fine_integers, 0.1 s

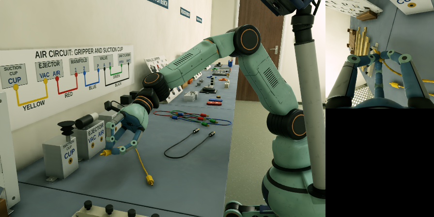R 490 495 94, 23 82 -53, -27 -47 -84, 6, tips 0 -8 141, 12 3 143, -12 3 143. Base. Camera 176 1053 371, 28 -92 -26, -96 -29 0
49029,49479,9363,-20843,4369,-822,633,0,-848,14121,1227,339,14318,-1185,322,14305,0,0,0

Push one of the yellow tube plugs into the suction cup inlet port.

49764,49441,9371,-20172,6819,-2161,820,0,49,13617,-1773,-461,12218,1701,-504,12206,0,-1,0
